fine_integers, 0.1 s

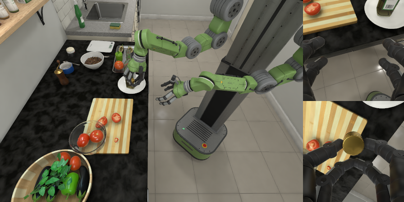R 568 -365 190, 25 -8 -96, -91 33 -27, 26, tips 18 -21 146, 18 21 146, -18 5 146, -18 -5 146. L 486 -213 154, 35 -68 -64, -89 -46 0, 89, tips 19 53 146, 18 -53 146, -18 -53 146, -18 53 146. Camera 940 114 791, -46 -41 -79, -70 71 4
56805,-36474,19007,-16989,24299,-3225,2626,1838,-2094,14624,1842,2132,14609,-1842,505,14591,-1842,-542,14600,48616,-21282,15420,21480,-12994,9982,8931,1852,5266,14645,1842,-5265,14628,-1842,-5268,14620,-1842,5301,14641

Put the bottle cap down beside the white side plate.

56195,-34700,14351,-17393,24277,-2833,1108,1838,-906,14203,2042,326,13990,-1842,-1139,13751,-1842,1102,13762,50395,-15705,16082,22061,-13362,9236,8929,1851,5282,14643,1842,-5327,14619,-1842,-5300,14617,-1842,5330,14640
